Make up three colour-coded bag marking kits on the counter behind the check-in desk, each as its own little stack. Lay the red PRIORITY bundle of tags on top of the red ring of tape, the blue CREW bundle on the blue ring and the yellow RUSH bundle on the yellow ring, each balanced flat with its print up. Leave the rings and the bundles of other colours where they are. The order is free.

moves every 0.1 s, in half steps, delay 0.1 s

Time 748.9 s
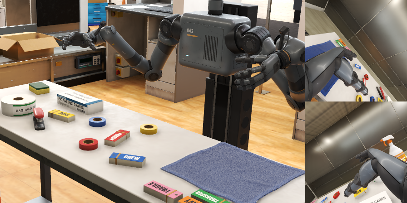C519 R426605749523521405409470471096t517487622i529606624m506607625r482607621e503654838 L572596629404519520514471595096t517513622i529394624m506393625r482393621e651642704

hold
Rm500498500
Rm500481499r501490501
Rm500456486r504458495
Ri500499500m500445464r505437468
Rm500460458r503450449
Rm500483470r501478455
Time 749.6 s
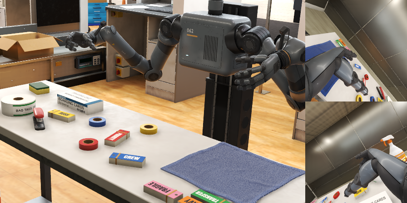C519 R426605749523521405409470471073t517487622i529605624m506548591r487543590e503654838 L572596629404519520514471595096t517513622i529394624m506393625r482393621e651642704

hold
R500500500m500499494r500500492 L500500500
Ri500499501m500500495
R500502496507500503500t500506502i499489502
R497508488515500509500t500511502i499485502
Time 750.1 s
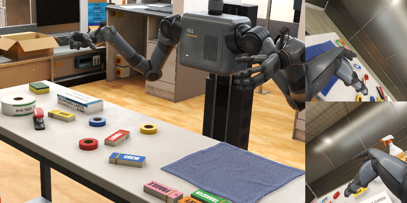C519 R426605749523523405409470471068t517488622i529602625m506544575r487540567e503653839 L572596629404519521514471595096t517513622i529394624m506393625r482393621e651642704

R494518471531500519500t500512501i499488500
R490530454546502528500t500505500i500497499
R489542441556502533500t500503500i500499500
R489552434562502534500i500498500
R490558431563502536500t500507501i499492501m500499499r500500499
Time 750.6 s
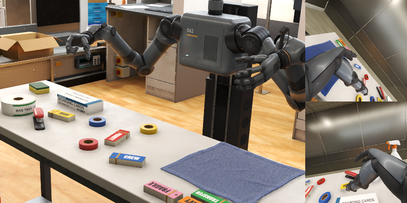C519 R424616737511564424418463457051t517500624i527590625m506544575r487540567e489645840 L572596629404519520514471595096t517513622i529394624m506393625r482393621e651642704

R490562428564504538500t500501500i500501500m500499500r500501500
R488566425564504538500t500504500i500497500
R487568423563502536500t500511500i499490499m500500498r500500498
R486570421563502536500t500499500i500500499m500501500r500499500
R488568420561502537500t500496499i501507500r500500501
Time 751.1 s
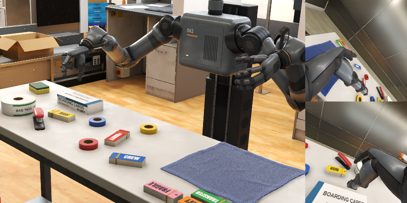C519 R419635718481594473429468437038t517508624i527581625m506544573r487540565e469634827 L572596629404519520514471595096t517513622i529394624m506393625r482393621e651642704

R489564419561502537500t500494499i501509500
R492562415564502538500m500500501
R492550420559500534500
R492536427551500529500
R494522445540500522500
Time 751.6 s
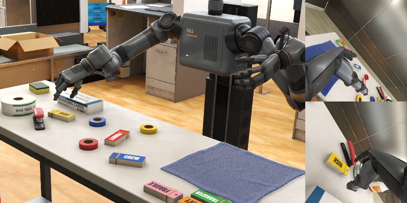C519 R415649699451584524436484425048t517502623i528590625m506544575r487541567e461628795 L572597628404519520514471595096t517513622i529394624m506393625r482393621e651642704

R498512466526500515500
R499506484513500509500
hold
hold
hold
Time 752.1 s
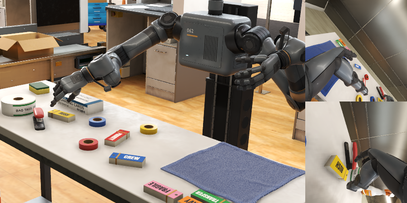C519 R414650695445576534437488423048t517502623i528590625m506544575r487541567e462626786 L572596629404519521514471595096t517513622i529394624m506393625r482393621e651642704

R502502499t500501500i500499500
R502518496t500505500i500495500
R504536495i500494500
R502548496502498499500t500505500i500495500
R501550497t500504500i500495500
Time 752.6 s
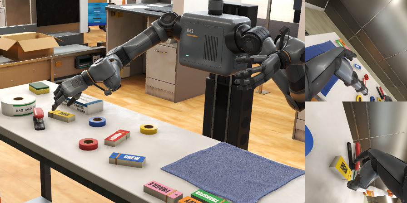C519 R415657694445576534437489423041t517507623i527584625m506544575r487541567e464628786 L572596629404519520514471595096t517513622i529394624m506393625r482393621e651642704

R502540499t500504500i500495500
R501526502t500503500i500495500
R500512500t500503500i500495500
Rt500503500i500495500
Rt500503500i500495500
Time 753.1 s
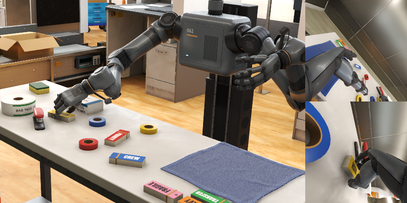C519 R415663693445576534437489423032t517512623i526577625m506544575r487541567e465630786 L572596629404519520514471595096t517513622i529394624m506393625r482393621e651642704

Rt500504500i500495500
Rt500504500i500495500
Rt500504500i500495500
Rt499500500i500499500
Rt500511499i499490498m500500499r500500498
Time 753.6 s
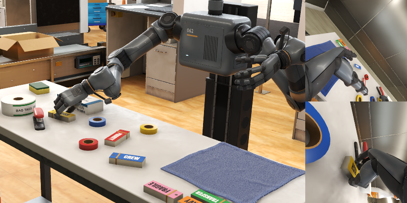C519 R415663693445576534438489423026t517515624i526572625m506544575r487541567e465630786 L572596629404519520514471595096t517513622i529394624m506393625r482393621e651642704

Rt501523495i498479493m500500497r500500497
Rt503532492i497471489r500500497
Rm500500497r500500497
Rt506532491i497470488m500500497r500500497
R501498502m500500497r500500497
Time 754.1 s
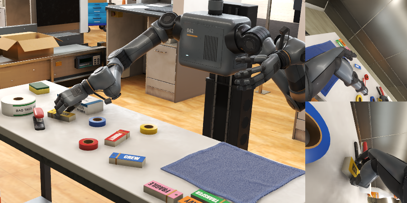C519 R415663693445576534438489423022t513518623i526570625m506544571r487541562e465630786 L572596629404519520514471595096t517513622i529394624m506393625r482393621e651642704

R506484501m500500497r500500497
R515470498499496503500
R543460489499486503500t508531491m500500497r500501497
R573458480500476500500
R592462473500470500500m500500497r500501498e496498509
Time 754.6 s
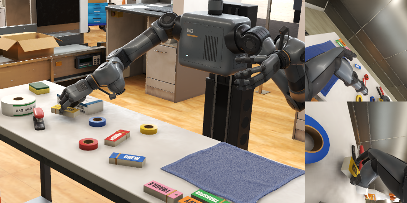C519 R424656691441576528445488417022t514518623i526570625m506544566r487541558e464630788 L572596629404519521514471595096t517513622i529394624m506393625r482393621e651642704

R598470471500468500500
R600480470500466500500
R600484470499466498500t507531491m500501499r500501499
R600488470501466497500
R601490469502466499500e504502488
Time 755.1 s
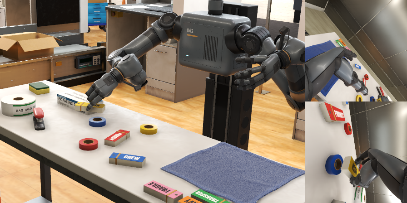C519 R450650683435576508474488404023t515518623i526570625m506545564r486543556e465631788 L572596629404519521514471595096t517513622i529394624m506393625r482393621e651642704

R603492468500466500500e507502484
R601494469500466500500e508504483
R600494470500466500500e511504479
R600496470500468500500e512504474
R600498470499468498500t508531491e513504473
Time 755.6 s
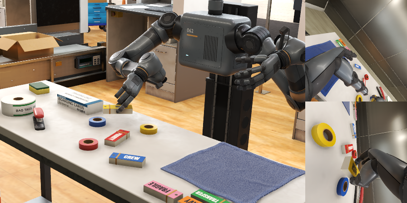C519 R478648674435575488504488401023t515518623i526570625m506545564r486543556e468632783 L572596629404519520514471595096t517513622i529394624m506393625r482393621e651642704

R600500470499468498500e515504472
R592500473499470498500e515502472
R576504478500476500500
R553506483502484499500
R531504490500490500500
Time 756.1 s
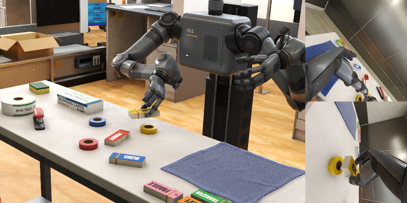C519 R500649668440576473528488405023t517518623i526570625m506545564r486543556e472633775 L572596629404519520514471595096t517513622i529394624m506393625r482393621e651642704

R514500496
R504500500
hold
hold
R501512502
R501524502
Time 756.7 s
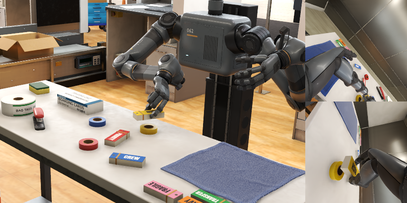C519 R502649667441575472530488405023t517518623i526570625m506545564r486543556e472634775 L572596629404519521514471595096t517513622i529394624m506393625r482393621e651642704

R501534502
R501536502
R503528501
R500516500
R500508500
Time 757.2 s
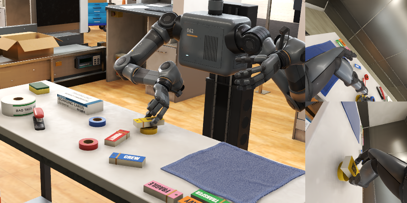C519 R502657667441576472530488405023t517518623i526570625m506545564r486543556e474636777 L572596629404519520514471595096t517513622i529394624m506393625r482393621e651642704

hold
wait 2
R500502500t503517497i499484496
Rt501500500i500499500
Rt500499500i500501500
Rt500499500i500501500
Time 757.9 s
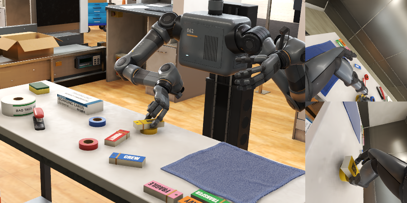C519 R502658667441576472530488405025t517516624i526571625m506545564r486543556e474636777 L572596629404519520514471595096t517513622i529394624m506393625r482393621e651642704

Rt500499500i500501500
Rt500498500i500502500
Rt500493500i501509500m500499504r500499504
Rt500489500i501514500m500500506r500499505
Rt500489500i501514500m500500506r500499505 Lm500501500
Rm500500506r500499505 Lm500515500r501508501
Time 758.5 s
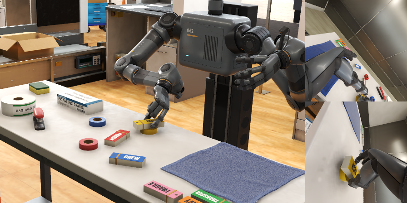C519 R502658667441576472530488405041t517507624i527584625m506545568r487542560e474636777 L572596629404519520514471595096t517513622i529394624m506393625r482393621e651642704

Rm500499505r500499505 Lm500547486r503537497
Rr500499504 Li500501500m500554466r505562472
Lm500540455r504553453
Rm500500501 Lm500517466r501526453
hold
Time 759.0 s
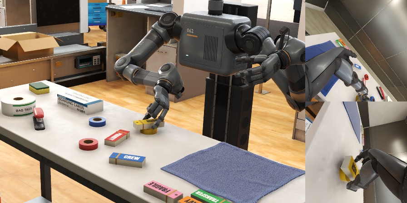C519 R502658667441576472530488405048t517502623i527590625m506544574r487540566e474636777 L572596629404519520514471595072t517513622i529395624m506453585r487459585e651642704

hold
Lm500501498r500500497
R498492504 L492502498498500494500t500495502i499510502
R493474507500502500500 L476506492495502484500t500489502i499515502
R475454516500506500500 L451516482491504470500i499508501
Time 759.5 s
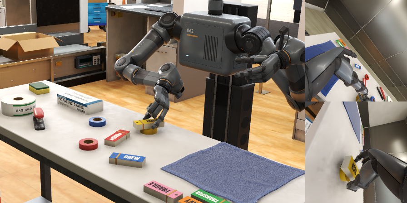C519 R502657668441576472529488405048t517502623i527590625m506544575r487540566e473636777 L571597628405522520514471595065t517510623i528401625m506456575r487460567e651640702

R450438529502510499500e470476519 L423530471487504456500t500494500i500504499
R430434542502512499500e462472533 L407540464483504447500t500496500i500503500
R418434549500514500500e461472543 L398546462481506443500t500496500
R414438554500516500500e464474548 L398550462482506445500i500504500r500500499
R412440555500516500500e468474551 L401554463481504448500t500489501i499512500m500500498r500500498
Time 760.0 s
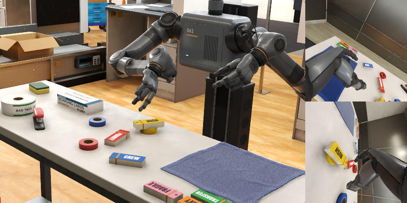C519 R485641677439576478520488403048t517502624i527590625m506544575r487540566e464629787 L550608620425563520509479597049t517499624i527410625m506457575r487460567e649619679

R411446554500516500500e472474553 L404556464483502451500t500498500i500501500m500499500r500500499e427428421
R409448555500518500500e475472554 L404558461483502451500i501496500m500500501e399460426
R408450556500518500500 L400560461485504453500t500504499m500500501r500500501
R406456557501516502500 L399562464484504456500
R406460557501516502500 L399562467484504456500
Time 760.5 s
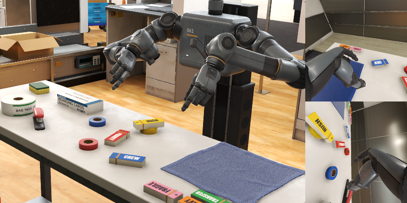C519 R461627692436576488505488401048t517502624i527590625m506544575r487540566e457622802 L525625609461591511506490599047t517497624i527411625m506456575r487460566e622608661

R405462560500518500500 L397564468484506456500
R409470558500516500500 L395564469484506456500
R417482552500514500500 L395568469484504456500
R436492541500512500500 L406562472487504461500
R456500528 L422556478489504467500
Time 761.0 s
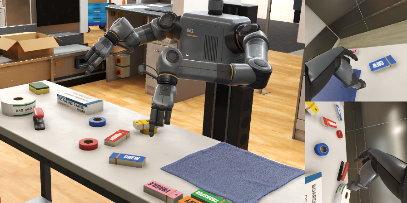C519 R437619707435576497491488401048t517502624i527590625m506544575r487540566e456617816 L501642599502600500508500600048t517498623i527411625m506456575r487460567e582606661

R478500514501504502500 L447542486491504478500
L468528494493502488500
R503500501 L485516498
L493506500497502499500
hold
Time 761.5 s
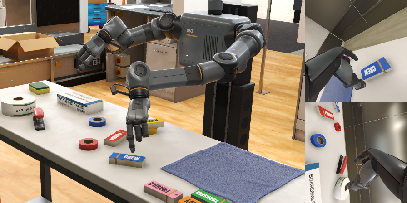C519 R433619710435576499488488401048t517502624i527590625m506544575r487540566e456616818 L491650595516598494510504599048t517498623i527411625m506456575r487460567e566605668

R500500500
hold
L499510503t500494500i500504500
L496528505503500501500
L494544506t500494500i500504500
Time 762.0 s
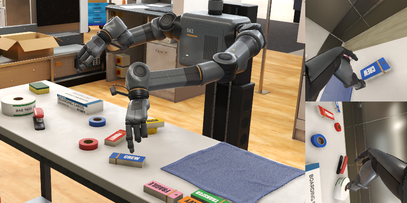C519 R433619710435576499488488401048t517502624i527590625m506544575r487540566e456616818 L491652596516598493511505599044t517495623i527413625m506456575r487460567e565606668

L494552506t500496500i500504500
L497546502t500496500i500504500
L498534501i500505500
L500518500t500497500i500505500
L501508502i500505500
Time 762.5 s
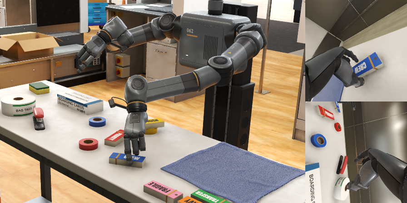C519 R433619710435576499488488401048t517502624i527590625m506544575r487540566e456616818 L489663597516599495510504599034t517489623i527419625m506456575r487460567e563610671

Lt500497500i500505500
Lt500497500i500505500
L500498500t500496500i500505500
Lt500496500i500506500
Lt500496500i500506500
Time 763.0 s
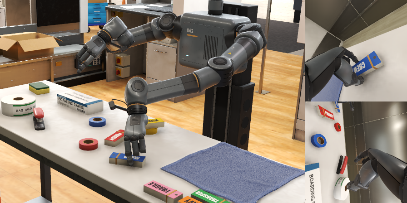C519 R433619710435576499488488401048t517502624i527590625m506544575r487540566e456616818 L490664597516599494510504599026t517484623i526427625m506456575r487460567e563610671

Lt500496500i500505499
Lt501484497i499516495m500500497r500499498
Lt502472494i498526491r500500497
Lt503468491i498528489m500500497r500500497
Lt505467491i498530489m500500497r500500497
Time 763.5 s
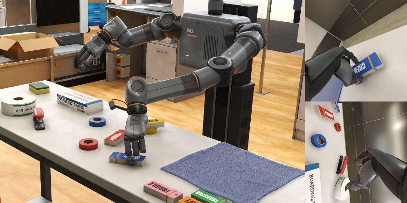C519 R433619710435576499488488401048t517502624i527590625m506544575r487540566e456616818 L490663597516599494510504599023t515482623i526430625m506456572r487460565e563610671

Lm500500497r500500497
L499490503500502500500m500500497r500500497
L495476508497506499500t508468491m500500497r500500497
L488466522497514499500e527490478
L482462542500524500500i498531488m500500497r500499497
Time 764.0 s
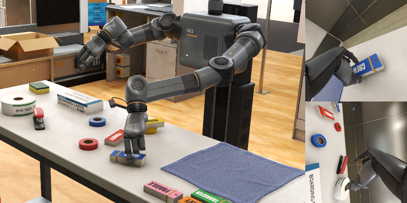C519 R433619710435576499488488401048t517502624i527590625m506544575r487540566e456616818 L489660598516598493514505599022t514481623i526430625m506456568r487460560e566609669

L472464558500534500500
L469472564500538500500
L468480565502538499500m500499498r500499499
L468482565502538499500
L467486568500538500500
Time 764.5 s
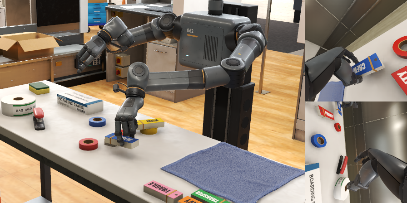C519 R433619710435576499488488401048t517502624i527590625m506544575r487540566e456616818 L481653613513598488544505590022t514482623i526430625m506455564r487458557e575610664

L469488567501538502500e516498492
L466490566501538502500
L466490566500536500500t508468491r500499499
L466492566502536499500
L466492566502538499500
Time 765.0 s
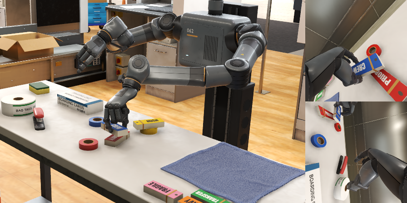C519 R433619710435576499488488401048t517502624i527590625m506544575r487540566e456616818 L472650631508598484572505569023t515482623i526430625m506455564r486457556e577610664

L468494565500538500500
L467494568501538502500
L467496568501538502500e494494502
L467496568500538500500
L468496565500538500500
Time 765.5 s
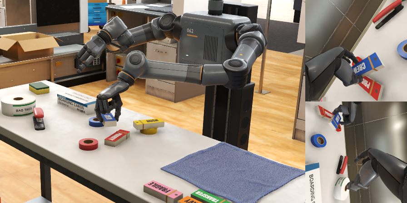C519 R433619710435576499488488401048t517502624i527590625m506544575r487540566e456616818 L463648649502598482592505539023t516482623i526430625m506455564r486457556e575609664

L467498568502538499500
L467500568502538499500
L465500569501538502500
L468500565501536502500t508468491
L470502561500532500500
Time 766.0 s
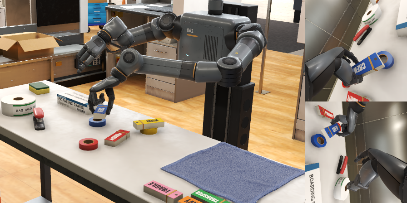C519 R433619710435576499488488401048t517502624i527590625m506544575r487540566e456616818 L453648667496598483600505505023t516482623i526430625m506455564r486457556e569609667

L474504549500524500500
L484502534500516500500
L491502520501508502500
hold
L501500502
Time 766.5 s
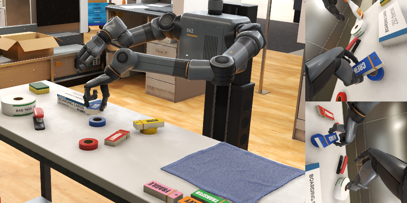C519 R433619710435576499488488401048t517502624i527590625m506544575r487540566e456616818 L448649677493598483599505488023t518482624i526430625m506455564r486457556e565609669

L500498500502500499500
hold
hold
hold
L504514500
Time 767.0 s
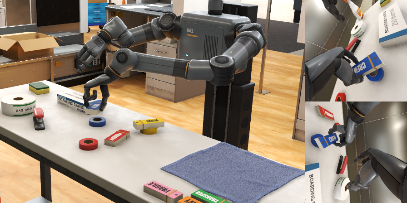C519 R433619710435576499488488401048t517502624i527590625m506544575r487540566e456616818 L448649677493598484599505488023t518482624i526430625m506455564r486457556e565609670

L506528498
L505538497e504510500
L502538499
L500530500
L500520500
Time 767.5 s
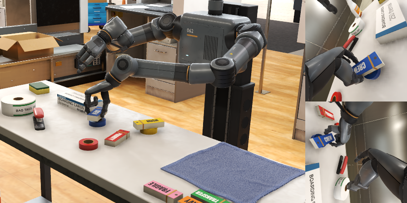C519 R433619710435576499488488401048t517502624i527590625m506544575r487540566e456616818 L449657677493599484599505488023t518482624i526430625m506455564r486457556e566612670

hold
hold
hold
hold
Lt502483497i498516496
L500500500t500499500i500501500
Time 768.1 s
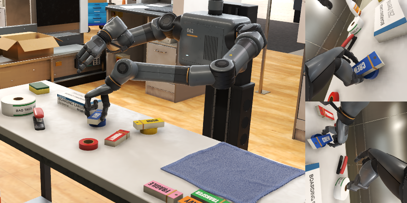C519 R433619710435576499488488401048t517502624i527590625m506544575r487540566e456616818 L449659677493599484599505488023t518482624i526430625m506455564r486457556e565612670

Lt500501500i500499500
Lt500502500i500499500
Lt501502500i500499500
Lt501502500i500498500
Lt500507500i501491500m500501504r500502504
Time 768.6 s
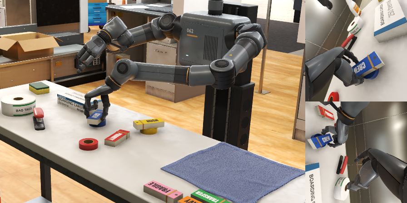C519 R433619710435576499488488401048t517502624i527590625m506544575r487540566e456616818 L449659677493599484599505488028t518485624i526427625m506455564r486457556e565612670

Lt499510500i501487500m500500506r500503506
Lt499511500i501486500m500500506r500502508
L505488497m500500506
L510472494m500501505r500500504
L530452484498496501500t500501500
